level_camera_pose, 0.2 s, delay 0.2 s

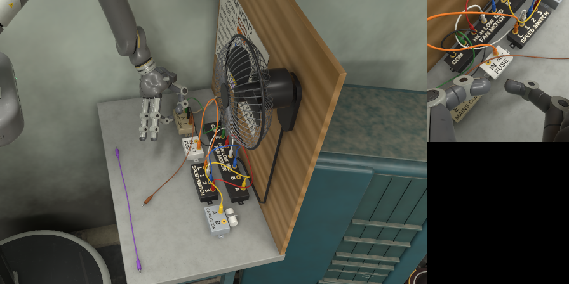R -45 1078 1117, 51 81 -28, -59 10 -80, 19, tips 0 -23 158, 30 125 157, 0 20 160, -30 125 157. Base. Camera 1211, 5 73 68, 100 -7 0
R489770529551581472441510420019t500500500i500500500m500500500r500500500 B500500500

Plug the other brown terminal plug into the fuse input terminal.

R482772506555575463421532447019t500499500r500501499
